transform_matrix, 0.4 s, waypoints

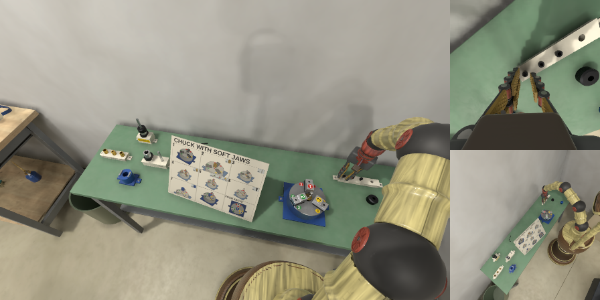R 645 -267 48, 0 0 -100, -49 -87 0, 22. Base. Camera 52 203 922, 57 13 -81, 21 -98 0
matrix: 0.873 -0.487 0.003 0.645 -0.487 -0.873 0.000 -0.267 0.003 -0.001 -1.000 0.048; gripper: 0.022
base: 0.000 0.000 0.000

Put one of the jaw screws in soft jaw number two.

matrix: 0.873 -0.487 0.004 0.645 -0.487 -0.873 -0.001 -0.266 0.004 -0.001 -1.000 0.048; gripper: 0.000
